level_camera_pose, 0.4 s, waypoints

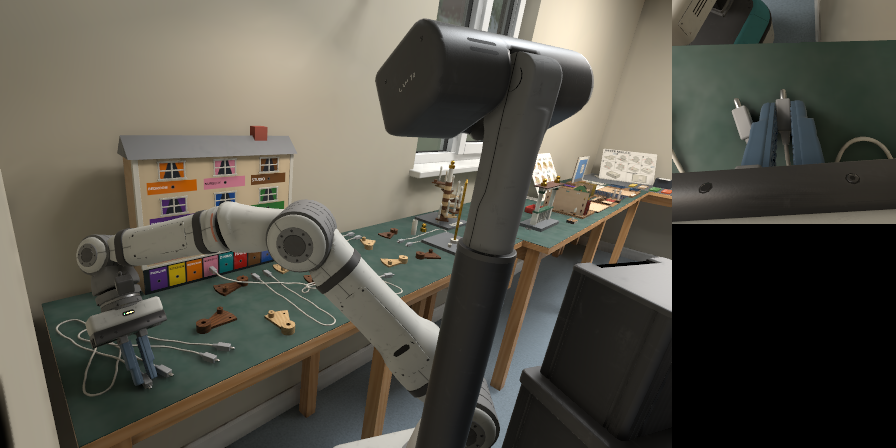R -288 470 505, 46 77 -44, -69 0 -72, 11. Base. Camera 1246, 3 32 95, 100 -9 0
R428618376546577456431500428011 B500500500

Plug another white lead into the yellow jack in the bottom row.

R423602377521576438406499466000
